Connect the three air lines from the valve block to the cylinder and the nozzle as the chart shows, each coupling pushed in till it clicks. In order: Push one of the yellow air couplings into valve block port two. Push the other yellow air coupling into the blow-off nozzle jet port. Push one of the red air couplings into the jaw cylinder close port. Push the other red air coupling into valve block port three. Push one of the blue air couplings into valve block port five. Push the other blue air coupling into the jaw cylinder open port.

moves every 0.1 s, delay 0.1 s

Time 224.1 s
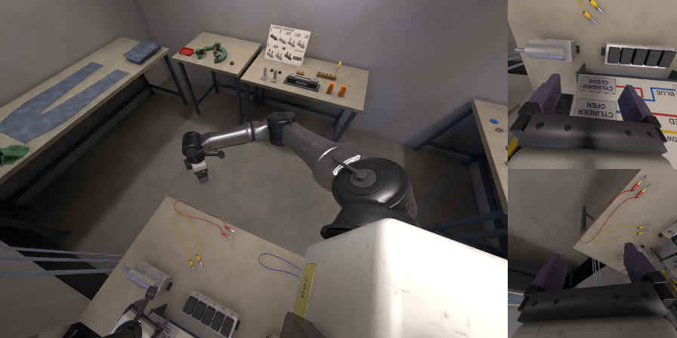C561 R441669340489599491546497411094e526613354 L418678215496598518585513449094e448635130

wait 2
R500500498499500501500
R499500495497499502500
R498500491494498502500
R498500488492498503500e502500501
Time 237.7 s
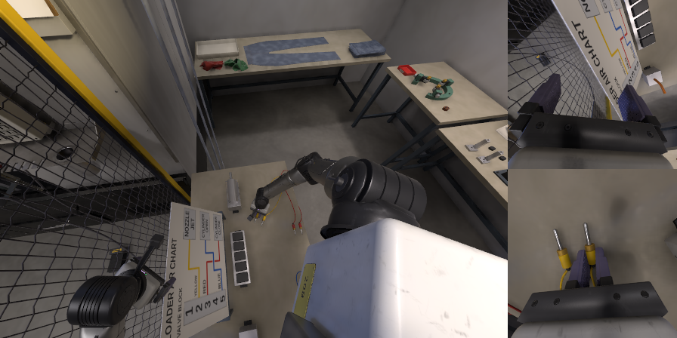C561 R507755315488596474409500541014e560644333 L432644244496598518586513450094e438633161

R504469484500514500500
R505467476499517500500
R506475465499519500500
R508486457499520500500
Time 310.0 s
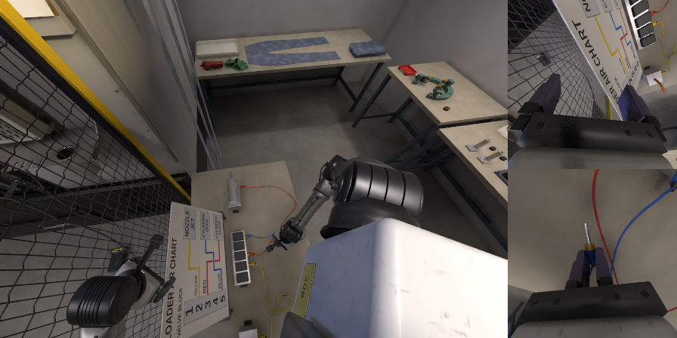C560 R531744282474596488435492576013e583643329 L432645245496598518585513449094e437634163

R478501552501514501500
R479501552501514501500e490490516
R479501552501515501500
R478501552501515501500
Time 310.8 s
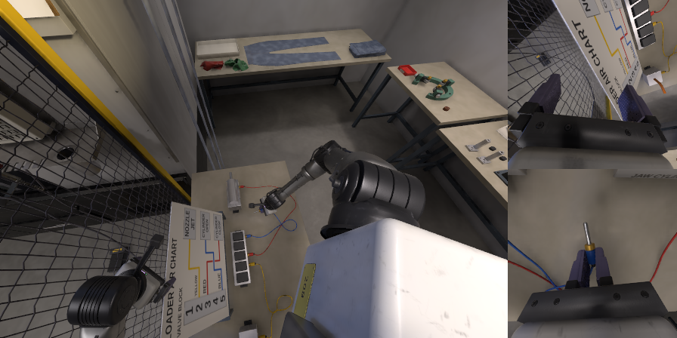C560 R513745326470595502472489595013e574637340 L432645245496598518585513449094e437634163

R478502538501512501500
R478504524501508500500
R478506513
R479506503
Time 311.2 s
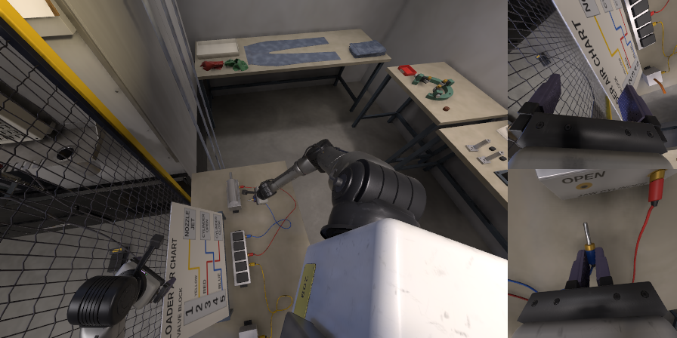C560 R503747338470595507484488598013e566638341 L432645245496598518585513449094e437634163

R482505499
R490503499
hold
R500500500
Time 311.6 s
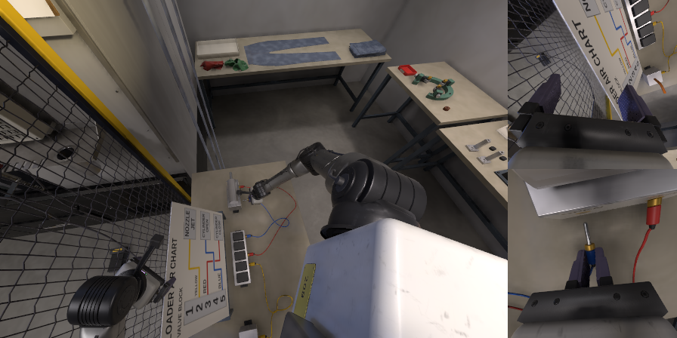C560 R498749337470595507484488598013e562640339 L432645245496598518585513449094e437634163

hold
R499500500
hold
hold
hold
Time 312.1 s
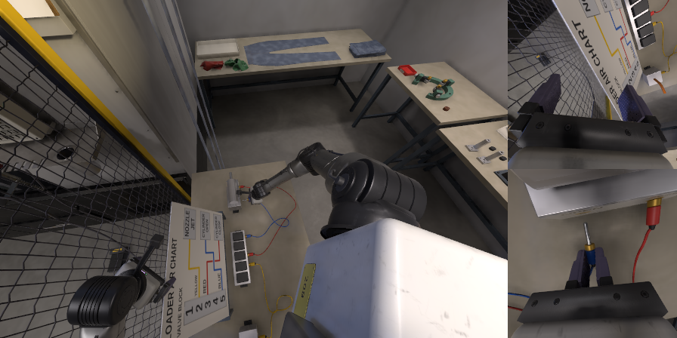C560 R498749337470595507484488598013e562640339 L432645245496598518585513449094e437634163

R498499500
R496497500
R495498499
R495499499500501501500
R495500499
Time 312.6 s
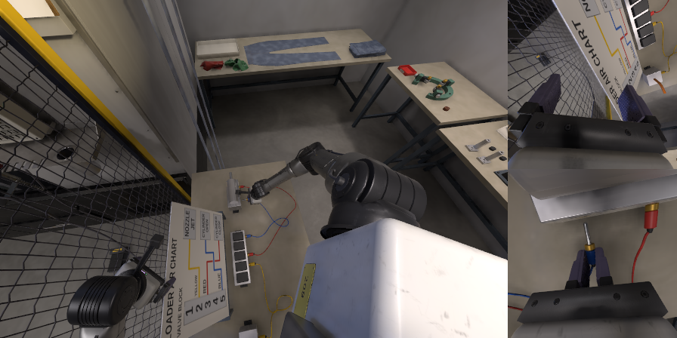C560 R496748337470595507484487598013e561640339 L432645245496598518585513449094e437634163

R495500499500500500500
R494500499
R494500499
R492500499
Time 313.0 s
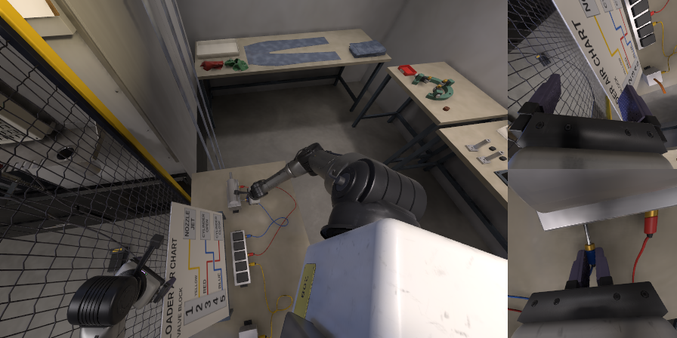C560 R494748337470595507485488598013e559641339 L432646245496598518585513449094e437634163

R491499499
R491499499
R489499499
R486499498
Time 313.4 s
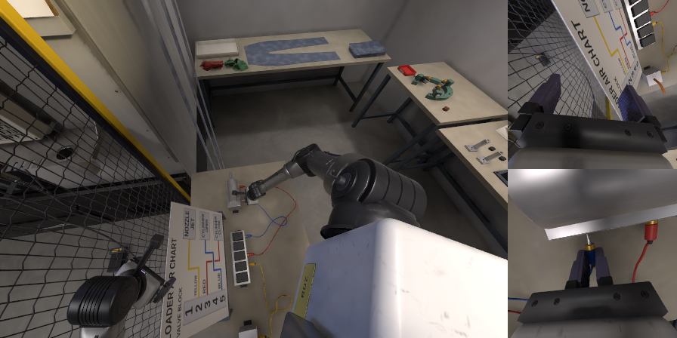C561 R491746335470595507483487598013e556640338 L432644244496598518586513450094e438633161

R485498498
R485498498
R482498498
R479497497
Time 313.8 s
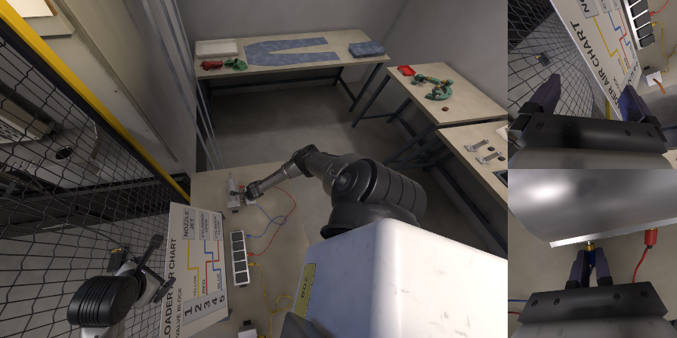C561 R489746335471596507483487598014e554640338 L432644244496598518586513450094e437633161

R477496496
R478496497
R479495497
R479495497
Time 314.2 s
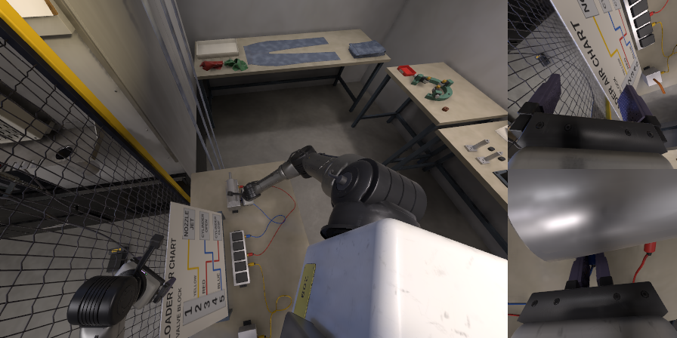C561 R486746335472596508483487598013e552641337 L433644244496598518586513450094e437633161

hold
hold
R487497498
R494499500
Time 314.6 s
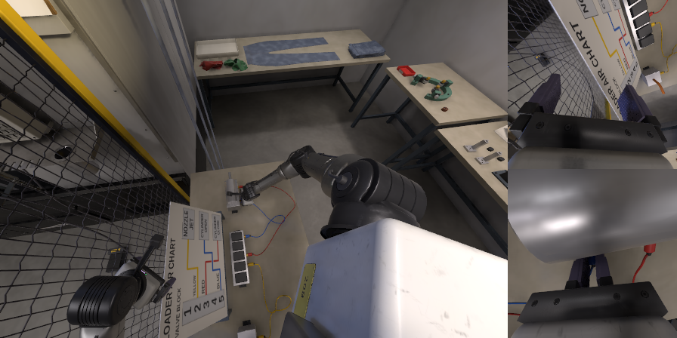C561 R486746335473596508483487598013e551641337 L432644244496598518586513450094e437633161

R499500501
R503500501
R504500501
hold
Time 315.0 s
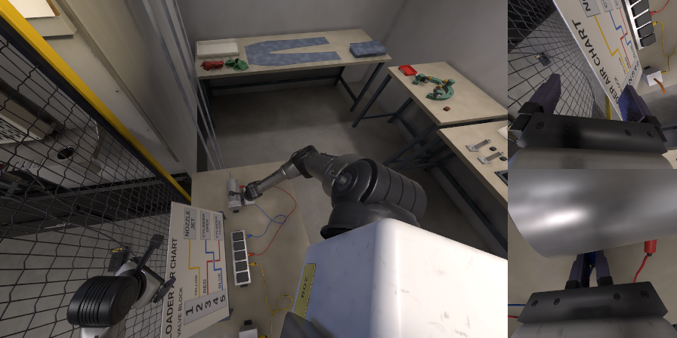C560 R488748336469595507485487598013e555642338 L432645245496598518585513449094e437634163

hold
R501500500 B500500500
hold
hold
hold
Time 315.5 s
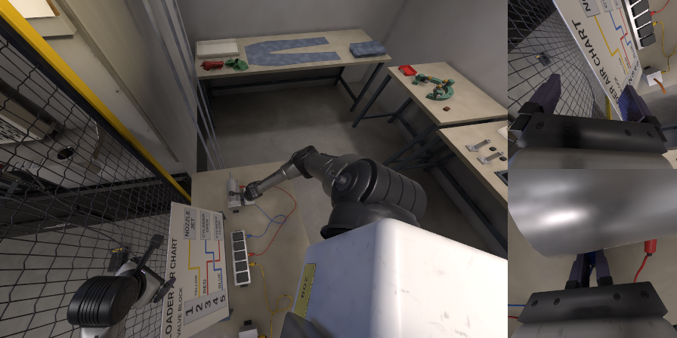C560 R488748336469595507485487598013e555643337 L432645245496598518585513449094e437634163

R501500500500500500516
hold
hold
hold
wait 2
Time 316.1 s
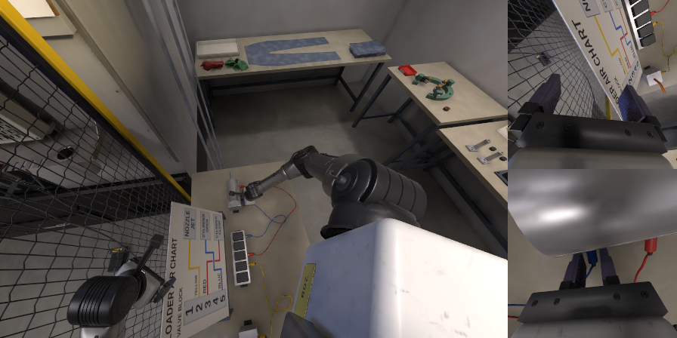C560 R488748336469595507485487598029e556642337 L432645245496598518585513449094e437634163

hold
hold
R506490502
R514480503
R522470501
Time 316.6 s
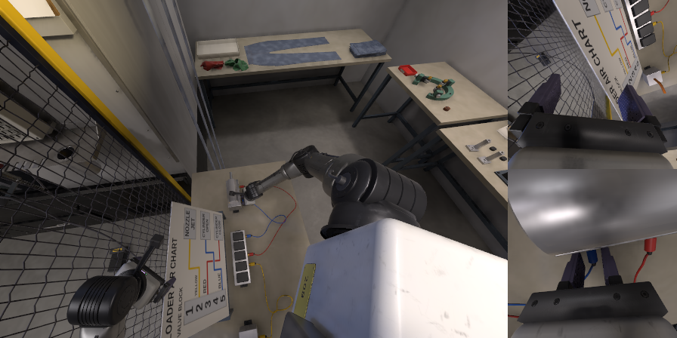C560 R490745336469595507485487598029e560640340 L432645245496598518585513449094e437634163

R526465495
R530463490
R533465486
R534466483
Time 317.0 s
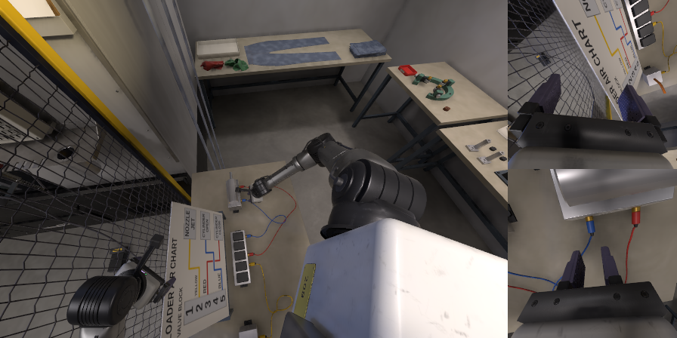C560 R501731334469595508485487598029e574629347 L432645245496598518585513449094e437634163

R534466482
R533468483
R530471485
R523478488
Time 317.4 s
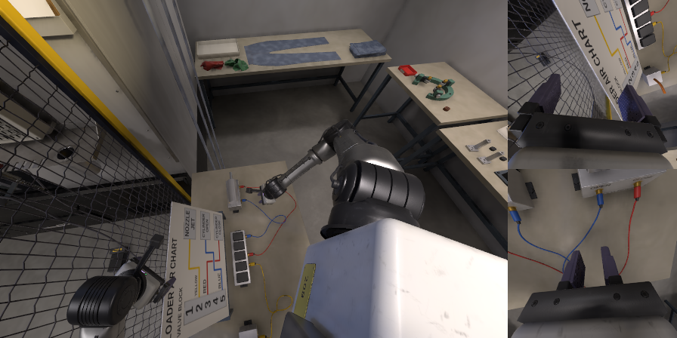C560 R515716326469595508485487598029e585617351 L432645245496598518585513449094e437634163

R515485492
R508492496
hold
hold
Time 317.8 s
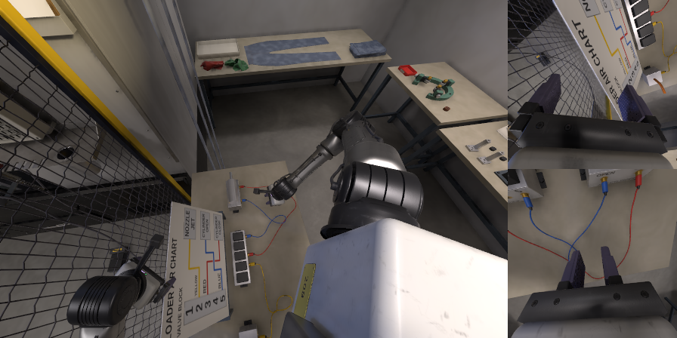C560 R521711324469595508485487598029e588613352 L432645245496598518585513449094e437634163

R500500499
hold
hold
hold
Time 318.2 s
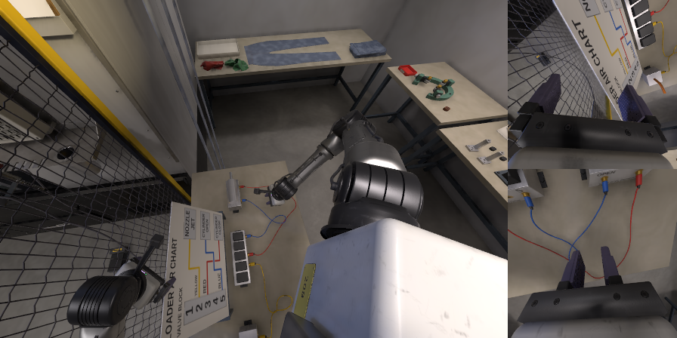C560 R521711323469595507485487598029e588613352 L432645245496598518585513449094e437634163

hold
hold
hold
hold
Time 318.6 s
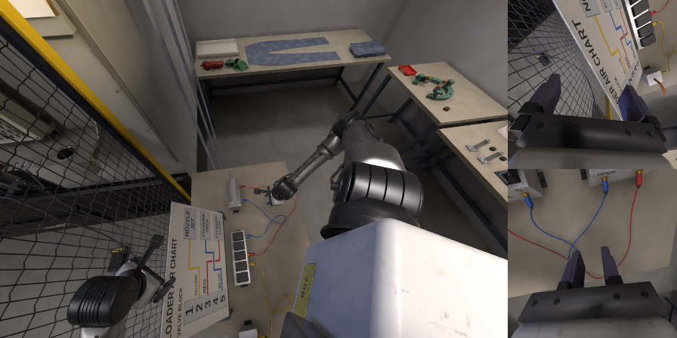C560 R521711323469595507485487598029e588613352 L432645245496598518585513449094e437634163

hold
hold
hold
hold
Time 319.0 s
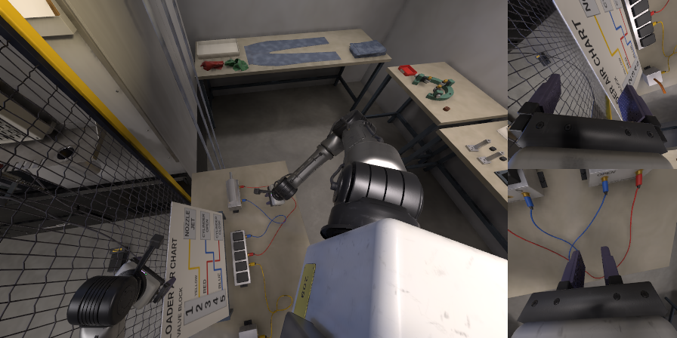C560 R521711323469595507485487598029e588613352 L432645245496598518585513449094e437634163

done
